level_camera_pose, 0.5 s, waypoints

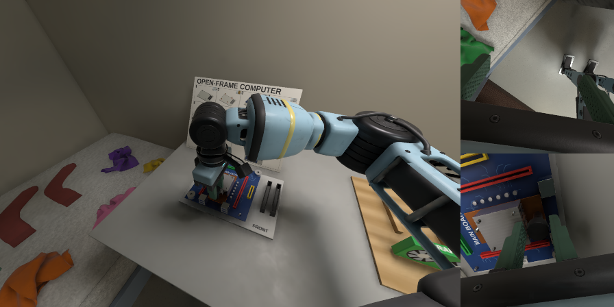R -39 363 260, 0 100 0, -39 0 -92, 30. L -491 341 55, 0 100 -1, 99 0 17, 110. Base. Camera 444, 0 66 75, 100 0 0
R490591315500600500461500408030 L377585264500600499599500517110 B500500500

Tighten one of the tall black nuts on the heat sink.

R490591315500600500462500407019
